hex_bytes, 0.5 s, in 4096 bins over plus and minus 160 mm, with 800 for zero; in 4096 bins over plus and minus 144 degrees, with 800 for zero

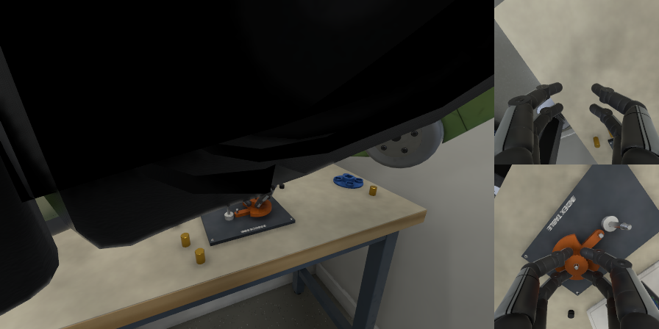R 14 325 551, 1 100 0, -91 1 42, 9, tips 19 -12 146, 18 13 145, -18 13 145, -18 -14 146. L -355 261 337, 1 100 0, 14 0 99, 43, tips 18 30 146, 18 -30 146, -18 -30 146, -18 30 146. Base. Camera 1183, -1 37 93, 100 3 0

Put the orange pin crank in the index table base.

7FB800825800800800E2D81374B8457F38FC86A7F38F785F7F36F286E800800800800800800A6F800800800800800800800800800800800800800800800
